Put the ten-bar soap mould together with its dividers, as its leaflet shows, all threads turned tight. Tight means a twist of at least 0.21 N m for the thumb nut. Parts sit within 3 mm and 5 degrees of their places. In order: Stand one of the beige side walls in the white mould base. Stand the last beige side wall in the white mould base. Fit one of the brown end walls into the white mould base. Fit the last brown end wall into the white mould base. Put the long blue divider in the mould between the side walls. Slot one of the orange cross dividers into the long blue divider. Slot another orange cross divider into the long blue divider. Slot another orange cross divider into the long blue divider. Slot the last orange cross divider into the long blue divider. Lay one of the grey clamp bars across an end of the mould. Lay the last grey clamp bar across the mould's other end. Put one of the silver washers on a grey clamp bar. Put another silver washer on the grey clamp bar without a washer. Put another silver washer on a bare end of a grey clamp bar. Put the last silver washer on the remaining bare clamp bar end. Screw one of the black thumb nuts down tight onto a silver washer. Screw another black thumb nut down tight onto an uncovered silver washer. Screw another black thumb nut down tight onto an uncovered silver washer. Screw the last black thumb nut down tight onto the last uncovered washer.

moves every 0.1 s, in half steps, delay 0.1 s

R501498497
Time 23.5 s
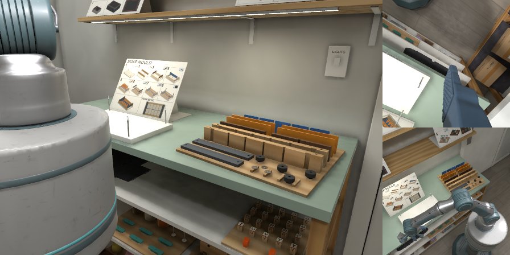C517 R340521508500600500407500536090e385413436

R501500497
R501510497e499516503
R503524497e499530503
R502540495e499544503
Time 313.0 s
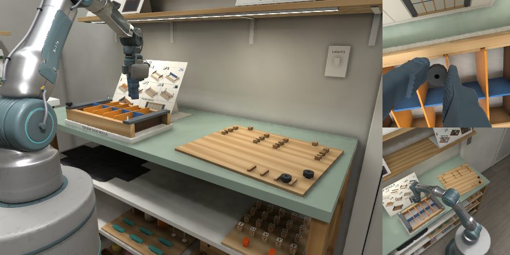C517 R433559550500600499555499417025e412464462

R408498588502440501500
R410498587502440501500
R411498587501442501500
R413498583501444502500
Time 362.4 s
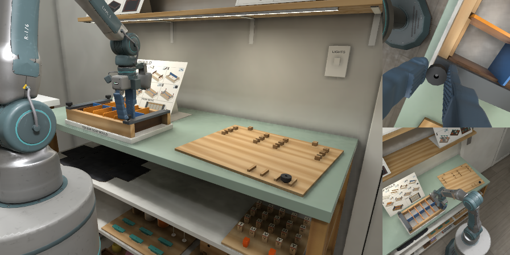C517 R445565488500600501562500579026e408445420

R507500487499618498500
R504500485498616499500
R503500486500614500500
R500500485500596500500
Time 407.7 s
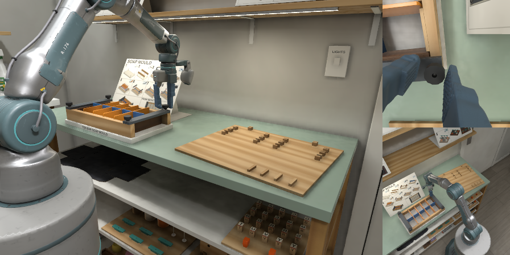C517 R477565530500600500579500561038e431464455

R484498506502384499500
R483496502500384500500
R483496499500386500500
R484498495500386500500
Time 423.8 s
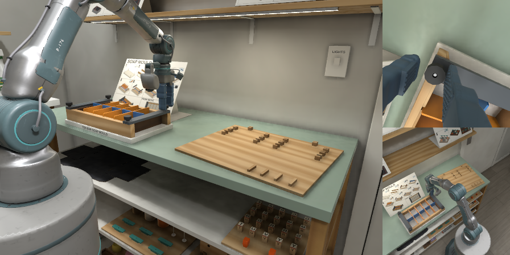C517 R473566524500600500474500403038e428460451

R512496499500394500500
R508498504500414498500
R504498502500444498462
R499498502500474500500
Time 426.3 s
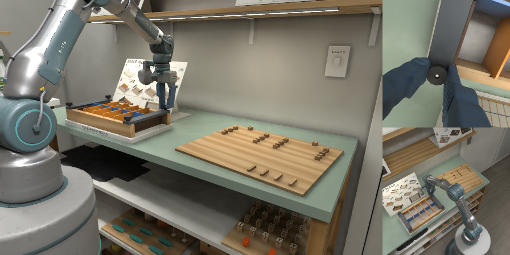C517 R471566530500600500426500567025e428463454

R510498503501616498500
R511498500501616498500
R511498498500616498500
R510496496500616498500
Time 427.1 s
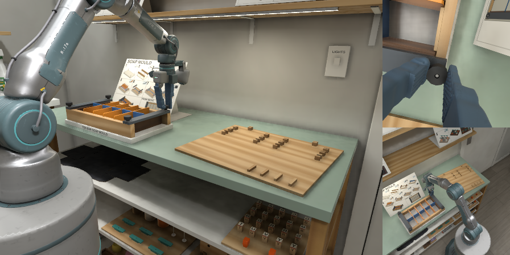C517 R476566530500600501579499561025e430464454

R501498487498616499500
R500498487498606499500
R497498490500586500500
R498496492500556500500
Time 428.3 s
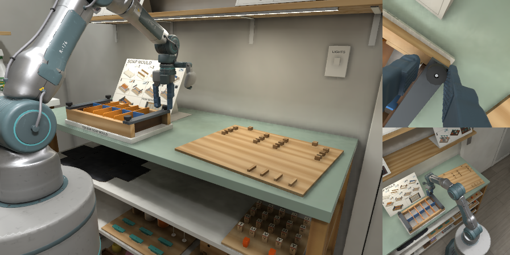C517 R477566527500600500596500471038e430463453

R501498502500476500500
R506498505500448500500
R504498509500418500500
R499498510500396500500
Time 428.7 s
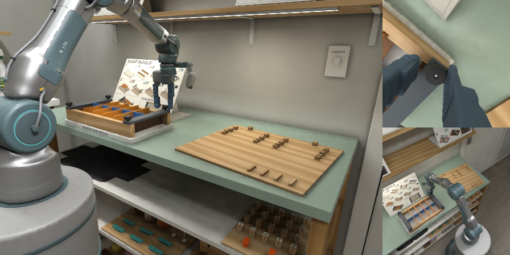C517 R477566528500600500599500487038e430463453

R494498512500386498500
R491498512500384498500
R486498511500384500500
R486498509500384500500
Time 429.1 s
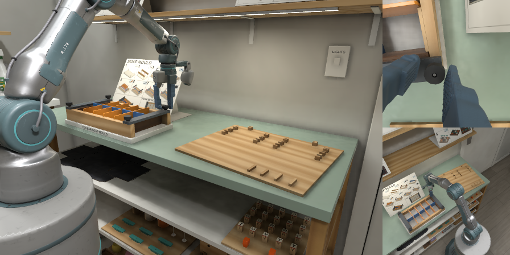C517 R477566531501600500574499568038e430464455

R484498506500384500500
R485496502500384500500
R483496499500384500500
R483496496500384500500
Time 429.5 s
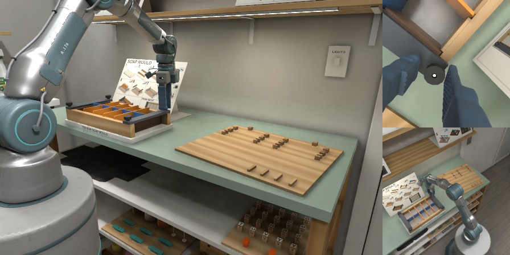C517 R474566532501600501511499599038e429464456

R483498492500384500500
R484498491500384500500
R486498488500384500500
R491496486500384500500
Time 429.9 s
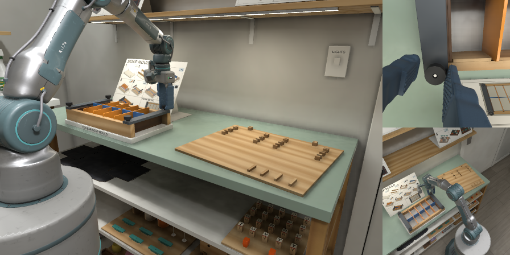C517 R471566531501600501427500568038e427462454

R492496483498384501500
R494498483498384501500
R498498484500384500500
R502498484500384500500
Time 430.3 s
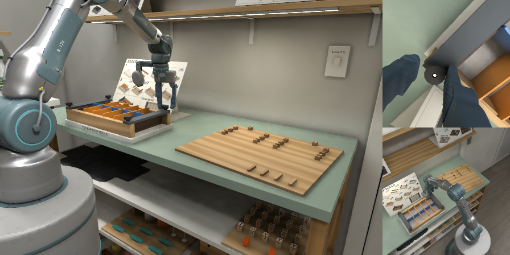C517 R470566528500600501400500493038e427461452

R505496483500384500500
R508498486498384499500
R511498488499384497500
R513498490499384499500
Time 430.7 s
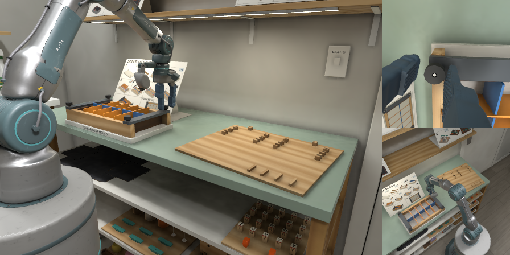C517 R471566525500600500438500422038e427460451

R515496493500384500500
R514498497500388500500
R510498500500404500500
R506498504500428500462
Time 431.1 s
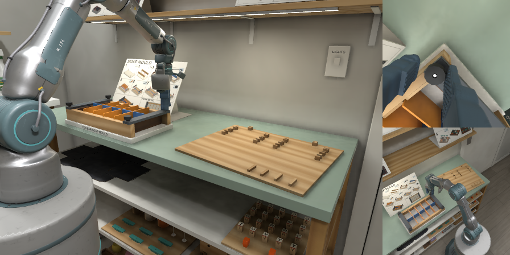C517 R474566524500600500504500400038e428461451

R502498502500460500500
hold
R498496499501498498500
R498496499501504498500
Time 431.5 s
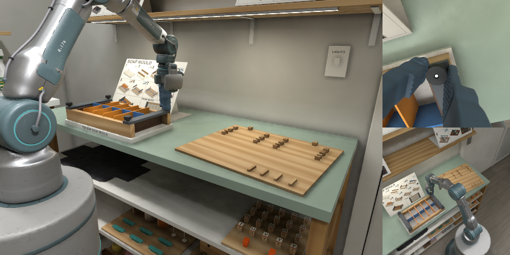C517 R475566525500600500537500407026e429461452

R496496499501524498500
R493496497500550500500
R490496499502580501500
R488496499502600500500
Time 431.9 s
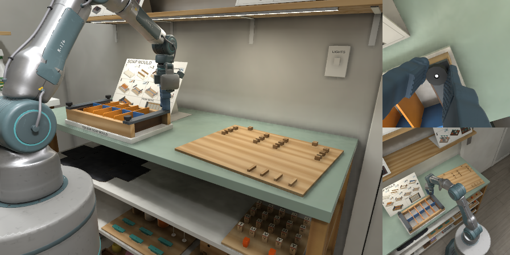C517 R474566525500600500515500401026e428461451

R486496501502610500500
R486496504500612500500
R489496506501612502500
R491496508503612501500
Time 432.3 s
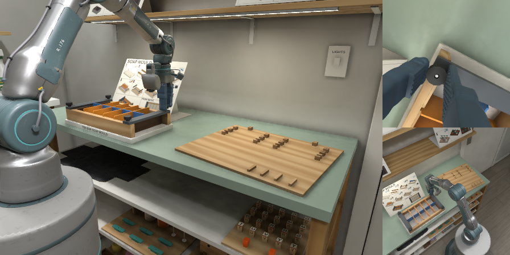C517 R472566525500600500441500419026e427461452

R492496509503612500500
R494496511502612501500
R497496512502612501500
R499496510502614500500
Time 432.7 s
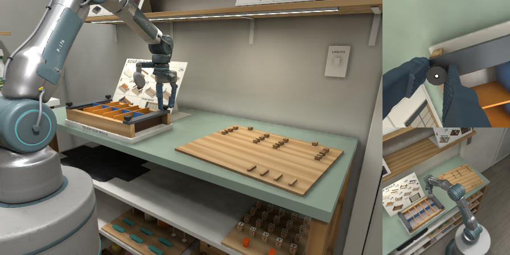C517 R470566527500600500403500475026e427461452

R502496510502614500500
R504496510500612500500
R507496508500612500500
R509496506502612499500
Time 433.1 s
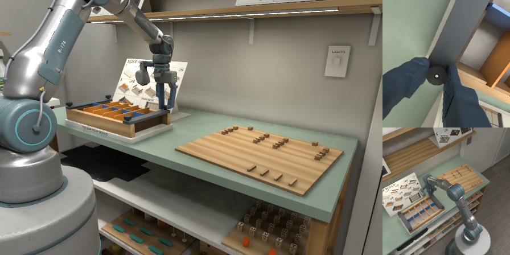C517 R471566530499600500420499560025e428463454

R510496505501612499500
R510496503501612498500
R511496500501614498500
R511496498500614498500
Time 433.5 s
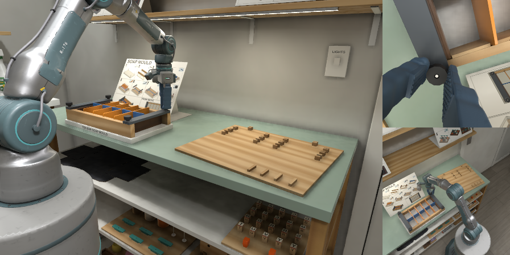C517 R473566531500600501487499599025e429464455

R510496494500614498500
R511498490500614500500
R510498488500614500500
R507498488500610500500
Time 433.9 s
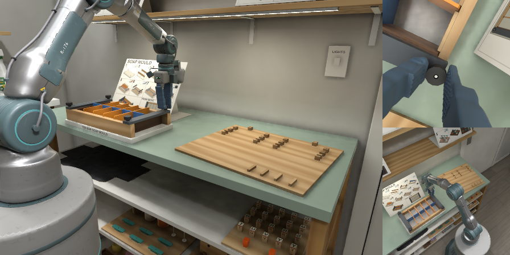C517 R476566531500600501562499579026e430464455

R504498490500594500500
R501498491500572500500
R499498493498542499500
hold
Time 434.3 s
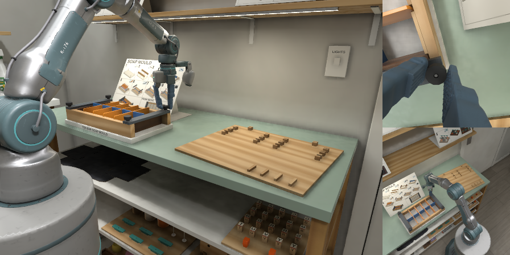C517 R477566529500600501594499534027e430464454

hold
hold
R499498498500510500500
R499498498500522500500
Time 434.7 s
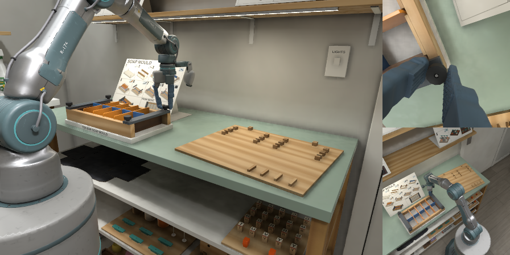C517 R477566529501600500596499527026e430464454

R497498495500528500500
R499498496500526500500
R499498496500516500500
hold
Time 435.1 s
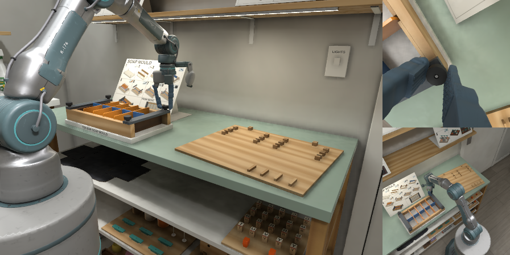C517 R477566528501600500599499511026e430463454

R498498498
hold
R498498498500502500500
R498498496500510500500
R498498496500520500500
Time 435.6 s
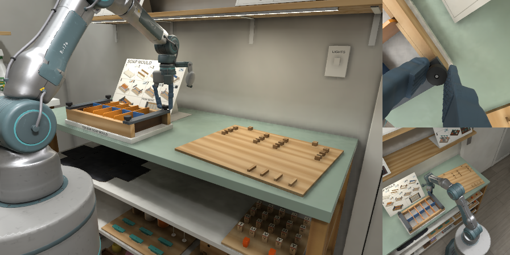C517 R477566528501600500600499507025e430463454

R498498496500526500500
R498498494500526500500
R498498494500518500500
hold
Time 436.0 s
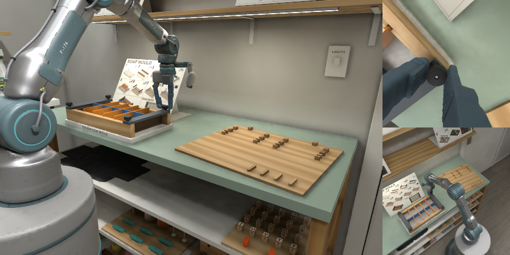C517 R477566528501600500600499492025e430463454

hold
R498498496500502502510
hold
R498498498500502500500
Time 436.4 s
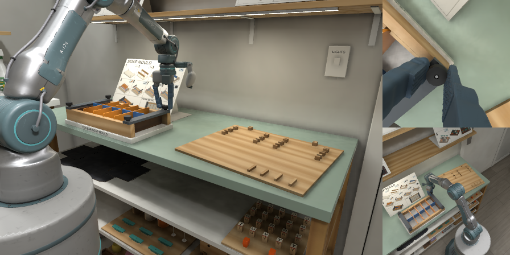C517 R477566528501600500600499490027e430463453

hold
R498494500
R500474498
R500450496500500500503
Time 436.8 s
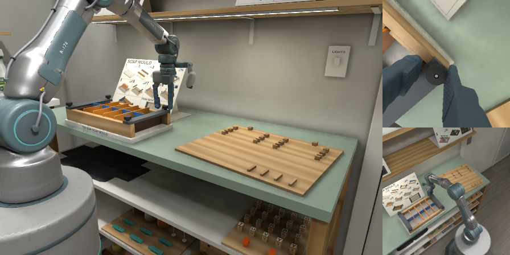C517 R477566528501600500599499489036e430463453

R490438481
R478440462500500500510
R461444438
R449444421500500500517
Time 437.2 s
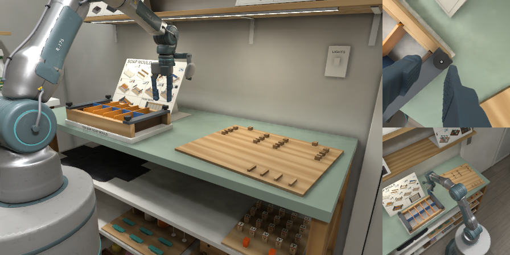C517 R474554523501600500599499489039e425456445

R444444412
R444446410500500500506
R449452417
R454458429498500502500
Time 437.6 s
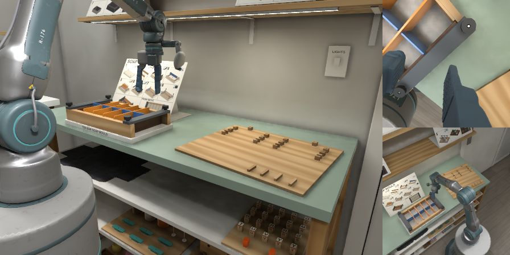C517 R463544505501600501599499489058e413447427

R466468449
R478480466
R490490483
hold
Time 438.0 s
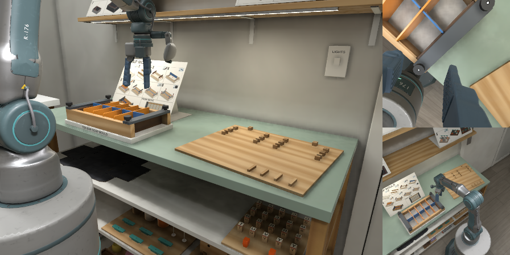C517 R458538496500600501599500489058e409445419

hold
hold
hold
hold
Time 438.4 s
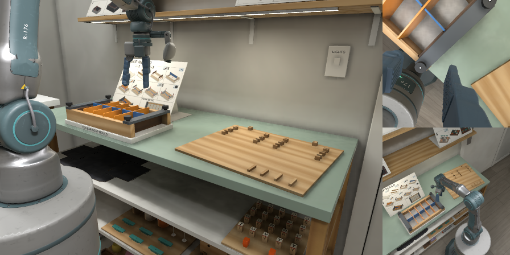C517 R458538496500600500599500489058e409445419

hold
hold
hold
hold
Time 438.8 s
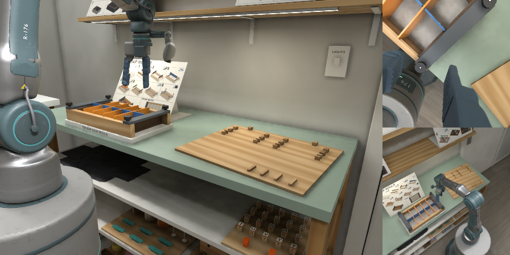C517 R458538496500600500599500489058e409445419

hold
hold
hold
hold
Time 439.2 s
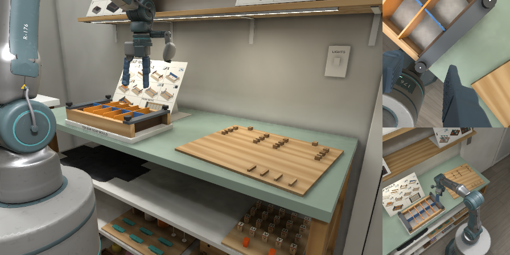C517 R458538496500600500599500489058e409445419

done
